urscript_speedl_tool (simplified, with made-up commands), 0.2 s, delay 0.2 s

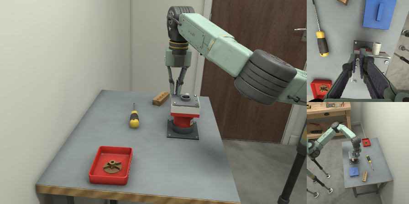R 91 335 813, 0 100 0, 100 0 3, 8. Base. Camera 473, 2 43 90, 100 -4 0

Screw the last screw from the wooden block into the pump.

speedl(in_tool([-0.007, 0.014, 0.000, -0.01, -0.03, 2.19]), a=5)
rq_move(243)
set_base([0.000, 0.000, 0.00])
